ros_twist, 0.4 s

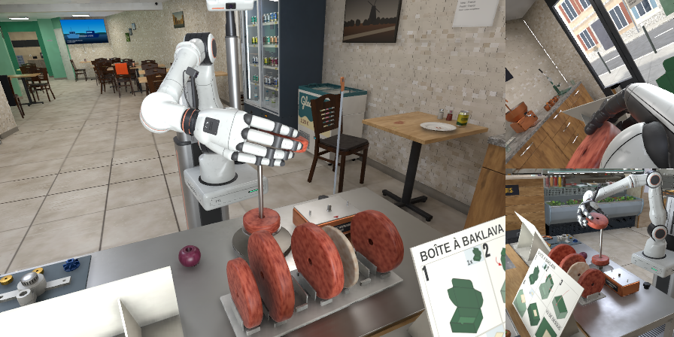R 594 -24 358, 6 94 -34, 99 -3 10, 106, tips 20 3 177, 29 118 179, 5 144 177, -18 128 173, -39 132 153. Camera 1181 -394 571, -82 41 -40, 46 88 -4

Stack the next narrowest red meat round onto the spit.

twist: {linear: {x: -0.108, y: -0.064, z: 0.039}, angular: {x: 0.64, y: -0.13, z: -0.08}}
gripper: {position: 0.091}
thumb: {thumb_x: 0.000, thumb_y: 0.000, thumb_z: 0.000}
index: {index_x: 0.000, index_y: 0.000, index_z: 0.000}
middle: {middle_x: 0.000, middle_y: 0.000, middle_z: 0.000}
ring: {ring_x: 0.000, ring_y: 0.000, ring_z: 0.000}
little: {little_x: 0.000, little_y: 0.000, little_z: 0.000}
